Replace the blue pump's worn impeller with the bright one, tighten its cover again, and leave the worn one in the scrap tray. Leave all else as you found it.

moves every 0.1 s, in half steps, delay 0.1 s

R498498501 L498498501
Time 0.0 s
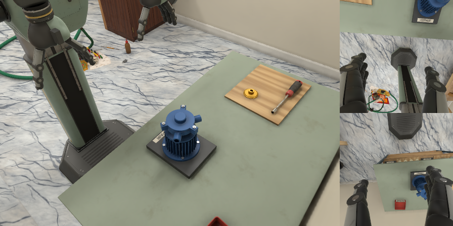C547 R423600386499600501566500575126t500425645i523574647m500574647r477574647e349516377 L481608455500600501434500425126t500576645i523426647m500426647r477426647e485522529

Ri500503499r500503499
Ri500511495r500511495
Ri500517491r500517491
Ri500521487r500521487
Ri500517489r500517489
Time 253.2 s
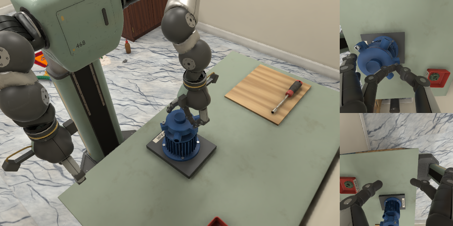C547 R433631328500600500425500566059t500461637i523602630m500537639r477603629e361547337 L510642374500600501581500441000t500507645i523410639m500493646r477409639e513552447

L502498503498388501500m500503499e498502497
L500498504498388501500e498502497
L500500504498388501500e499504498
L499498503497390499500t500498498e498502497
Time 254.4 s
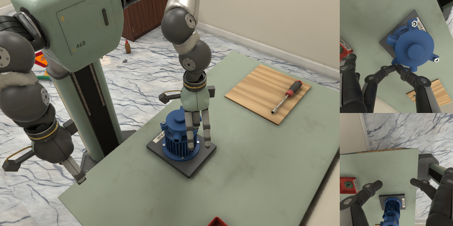C547 R433631328500600500425500566059t500461637i523602630m500537639r477603629e361547337 L510642374500600501470499596000t500508644i523410639m500493646r477410638e513551447

L499512503498436501500
L499520503500484500500
L500516504500542500500
L499514506502590499500t500497499e488486496
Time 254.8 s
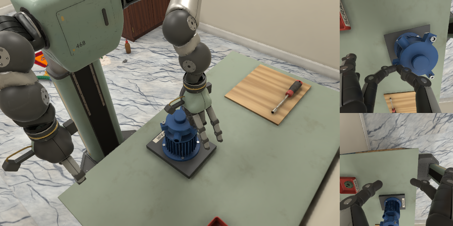C547 R433631328500600500425500566059t500461637i523602630m500537639r477603629e361547337 L510643373500600500464500593000t500508644i523410639m500495644r477410638e515554446

L499514506502610499500t500494498i500499499m500506499r500499500e487486494
L499514506502612499500t500493497m500507498r500500501e487488494
L502514506503614501500t500491497i500501501m500508498r500502501
L502512506504614500500i500503502m500509497r500502501
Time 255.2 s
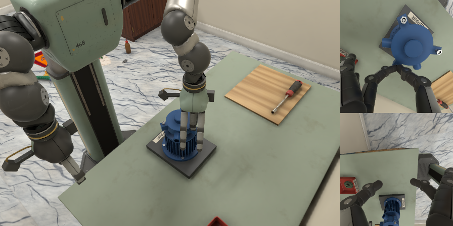C547 R433631328500600500425500566059t500461637i523602630m500537639r477603629e361548337 L510644373500600499535501594000t500508644i523409638m500495644r477409639e511549447

L502512506503614498500t500490496i500505503m500511496
L500512504502614499500t500489496m500512496r500504502e477478494
L502512503502614499500t500488495i500504502m500514495r500505503e481486493
L502512503502614499500t500487495i500505503m500515494r500506504e490498492
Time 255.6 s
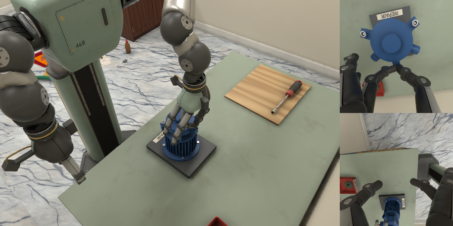C547 R433631328500600500425500566059t500461637i523602630m500537639r477603629e361547337 L510644374500600500596500528000t500507644i523415641m500495644r477414641e507544447

L500512504502614499500t500486494i500505503m500517493r500506503e497506492
L502512503502614499500i500505503e500508493
L502512503502614499500i500504502e502510492
L499514503502616499500r500503501e499508491
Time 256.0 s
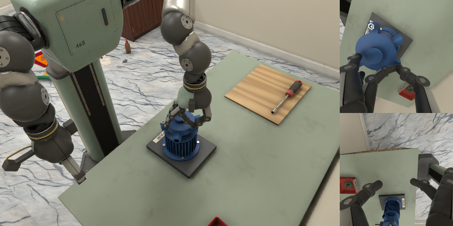C547 R433631328500600500424500566059t500461637i523602630m500537639r477603629e361547337 L510644374500600500590500457000t500506645i523420644m500495645r477419644e507543447

L499514503502616499500e497506492
L499514503502614499500i500502500r500502501e500510493
L499514503502614499500e503510493
L499514503502614499500i500501500e500508493
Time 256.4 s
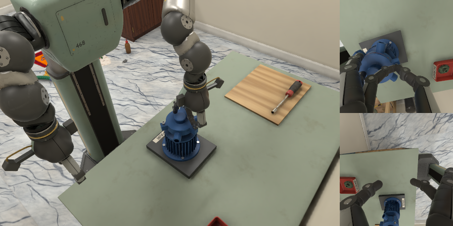C547 R433631328500600500424500566059t500461637i523602630m500537639r477603629e361548337 L510644374500600500528500404000t500506645i523422645m500495645r477422645e506543446

L499514503502614499500e500508493
L499514503502616499500e501510494
L499514503502614499500t500490496i500499500m500513495e501506494
L500512504502614499500t500491496i500497499m500511496r500498499e501508494
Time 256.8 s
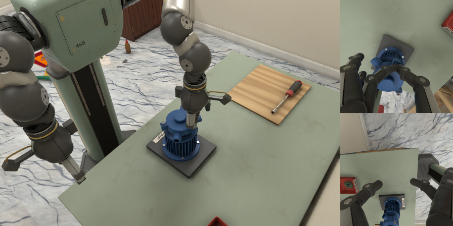C547 R433631328500600500425500566059t500461637i523602630m500537639r477603629e361547337 L510644374500600500448500414000t500507645i523422645m500495644r477422645e506543446

L500512504502614499500t500494498i500494497m500507499r500494497e504510495
L499512503502614499500i500492496r500491495e501508494
L499512503502614499500i500491495r500491495e498504494
L499512503502614499500i500493496r500492496e491498494
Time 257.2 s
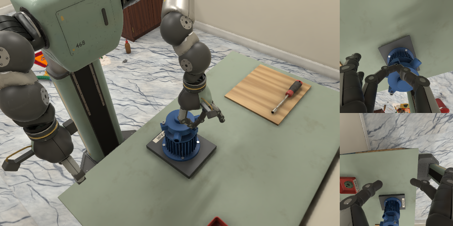C547 R433631328500600500425500566059t500461637i523602630m500537639r477603629e361547337 L510644374501600500400501491000t500508645i523413640m500495645r477413640e506543446

L499512503502614499500i500495497
L499512503502608499500r500497498
L499512503500568500500i500498499
L499512503501526502500i500498499r500499499
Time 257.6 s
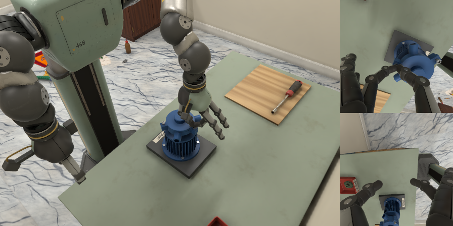C547 R433631328500600500424500566059t500461637i523602630m500537639r477603629e361548337 L510644374501600500413501549000t500508646i523409638m500495645r477409638e502539446

L499512503501506502500
hold
L498510504
L499498503
L499486503500494500500
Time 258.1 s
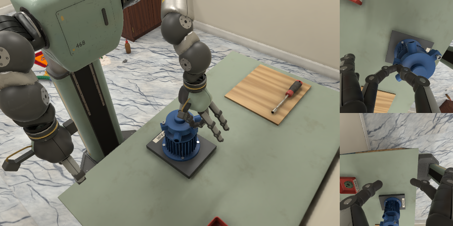C547 R433631328500600500425500566059t500461637i523602630m500537639r477603629e361548337 L510644374500600500413500549000t500508646i523408637m500495645r477408638e502539446

L501486502500456500500m500507497
L500492504498414501500t500492496i500501501m500510495r500501501
L499498506498392501500t500491496i500502501m500511495r500502502
L499498506498390501500t500490495i500503502m500512494r500504502
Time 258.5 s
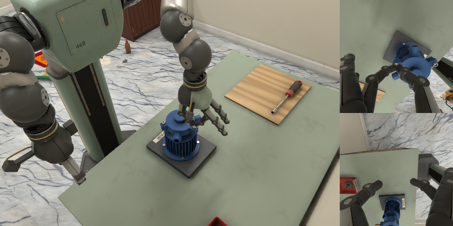C547 R433631328500600500425500566059t500461637i523602630m500537639r477603629e361547337 L510642374500600500400500509000t500507645i523408638m500494646r477409638e505541447

L499500503498390501500t500490495m500513494r500504502
L499502503498388501500t500489495i500504502m500514493r500503502
L498500504498388501500t500488494i500504502m500516492r500504502
L498500504498390501500t500495497i500507504m500506497r500507504
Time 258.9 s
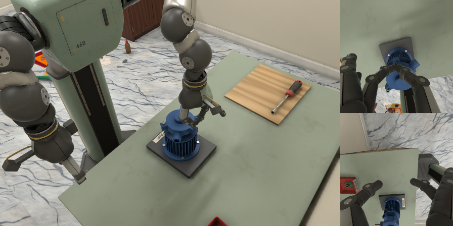C547 R433631328500600500425500566059t500461637i523602630m500537639r477603629e361548337 L510642374500600500434500425000t500507645i523413640m500494646r477413641e511547447

L498500504500390500500t500497498m500503499r500505502
L499500503500390500500i500501500m500503499r500499500
L499500503498390501500t500497498i500496498r500495497e504512495
L498500504498390501500i500494497m500503498r500494497e498502497
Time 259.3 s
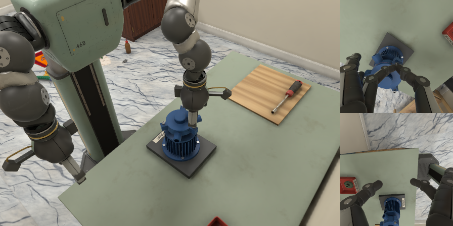C547 R433631328500600500425500566059t500461637i523602630m500537639r477603629e361548337 L510642374500600500500500400000t500507645i523417642m500493646r477416642e514552447

L498498504497388499500t500497498i500495497r500495497e497500495
L499498503497388499500i500497498e497502495
L499500503498390501500m500503499e497502495
L499500503498390501500r500498499e496502493
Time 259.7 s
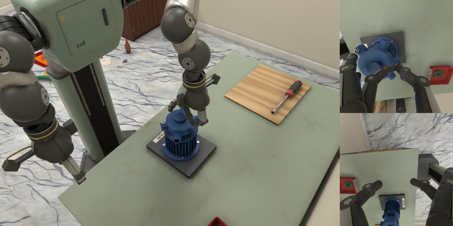C547 R433631328500600500425500566059t500461637i523602630m500537639r477603629e361548337 L510642374501600500574500433000t500508644i523411639m500493646r477411639e513552447

L499498503498388501500i500499499e496502493
L499498503498390501500e498506494
L499500503498390501500e497502495
L499500503498388501500e500506496
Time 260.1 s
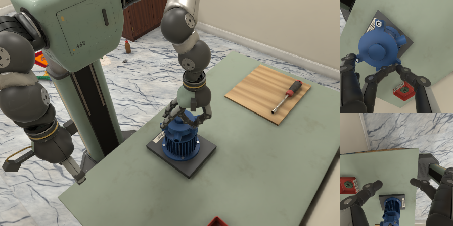C547 R433631328500600500425500566059t500461637i523602630m500537639r477603629e361547337 L510642374500600500598500521000t500507644i523410638m500493646r477409638e513552447

L499498503498390501500e500506496
L500498504498390501500t500498499m500503499e498502497
L499500503498390501500e498504497
L499500503498388501500e498502497
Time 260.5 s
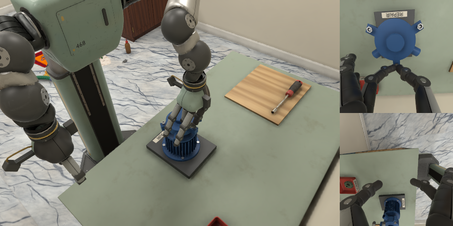C547 R433631328500600500425500566059t500461637i523602630m500537639r477603629e361548337 L510642374500600501560499580000t500508644i523410638m500493646r477409638e513552446

L501498502498388501500e495498496
L502498503497390499500e498502497
L500500504497390499500e501504497
L500502504498396501500
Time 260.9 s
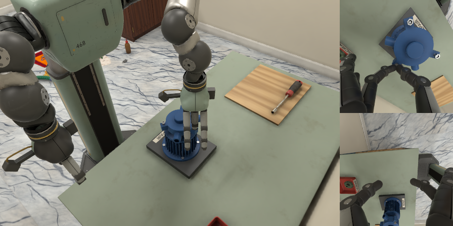C547 R433631328500600500425500566059t500461637i523602630m500537639r477603629e361548337 L510642373501600500481500598000t500508644i523410638m500493646r477409638e513552447

L500510504498434501500t500497499e506516494
L499522503500484500500e501512494
L499516503500544500500e493498493
L499514506502590499500t500495498i500499499m500505499r500499499e490492495
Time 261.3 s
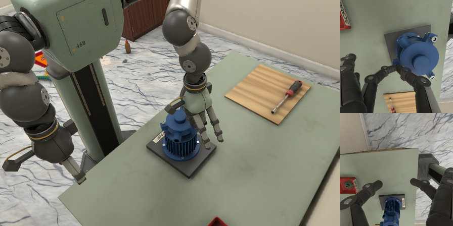C547 R433631328500600500424500566059t500461637i523602630m500537639r477603629e361547337 L510644373500600500456500590000t500508645i523410638m500494644r477409638e514552446

L499514506503610501500t500494498m500506499e490494495
L498514504504612500500e487490494
L499514506502612499500i500499500e482482495
L499514506502616499500m500506499
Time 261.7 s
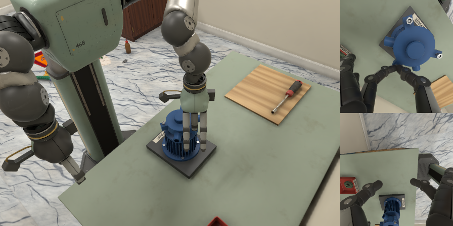C547 R433631328500600500425500566059t500461637i523602630m500537639r477603629e361547337 L510644373501600500525500597000t500508645i523409637m500494644r477408638e510548447

L499514506504614500500t500493498
L500514504504612500500m500507499
L500514504502614499500e490494495
L500514504502614499500e501504497
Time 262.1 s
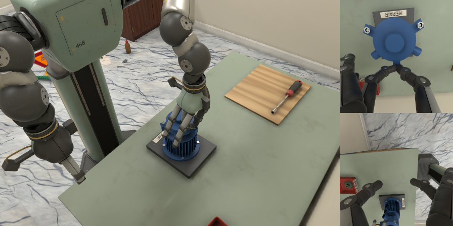C547 R433631328500600500425500566059t500461637i523602630m500537639r477603629e361548337 L510644373500600500588500547000t500507645i523408637m500495645r477408637e506543446

L502514506502612499500m500507498e504510495
L500514504503614501500e501508494
L500514504503616501500e500508493
L500514504502612499500e503510493
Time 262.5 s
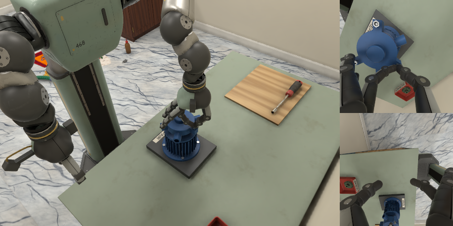C547 R433631328500600500425500566059t500461637i523602630m500537639r477603629e362547337 L510644374500600500594500466000t500507645i523408638m500495645r477408637e507543447

L500514504502614499500e503510493
L499514503502616499500e500508493
L501514502502614499500e500508493
L499514503502612499500e501510494
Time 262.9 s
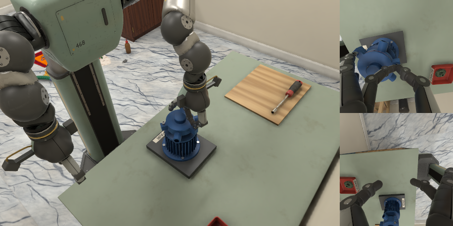C547 R433631328500600500424500566059t500461637i523602630m500537639r477603629e361547337 L510644374500600500538500408000t500507645i523408638m500494645r477408637e507543447

L499514503502614499500m500508498e503510493
L499514503502614499500t500492497i500501501m500509497r500501501e500508493
L499514503502614499500i500503502m500511497r500503502e500508493
L499514503502616499500t500491496m500512496r500504503e500508493
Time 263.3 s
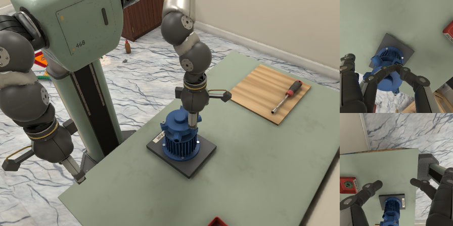C547 R433631328500600500425500566059t500461637i523602630m500537639r477603629e361548337 L510644374500600500458500409000t500507645i523408638m500494645r477408638e506543447

L499514503502616499500t500490496m500513495e500508493
L499514503502614499500t500489495i500503502m500514494r500504502e503510493
L499514503502612499500t500488495i500504502m500516494r500502501e496504493
L499514503502614499500t500488494i500504502m500517492r500503501e485494491
